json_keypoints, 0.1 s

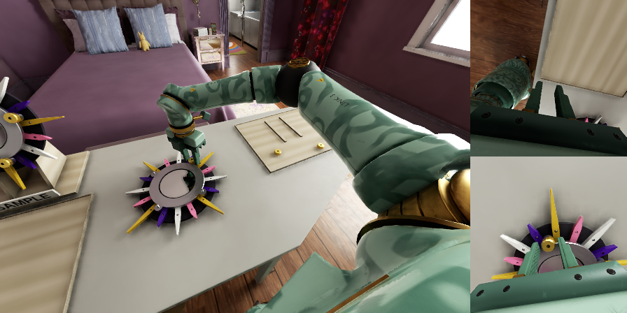R 613 -166 50, 0 0 -100, -91 -42 0, 35. L 414 276 163, -1 0 -100, 96 -27 -1, 24. Base. Head -37 46. Camera 209 -48 470, 55 -42 -72, -60 -80 0
{"right": {"points": [612.8, -165.7, 169.5, 637.7, -154.5, 49.5, 587.8, -177.4, 49.5]}, "left": {"points": [415.7, 276.3, 283.0, 435.6, 270.6, 162.8, 393.0, 282.4, 163.3]}, "base": [0.0, 0.0, 0.000], "head": [-0.645, 0.804]}

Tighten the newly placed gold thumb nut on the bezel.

{"right": {"points": [613.3, -165.7, 169.8, 629.4, -143.6, 49.8, 597.3, -188.1, 49.9]}}
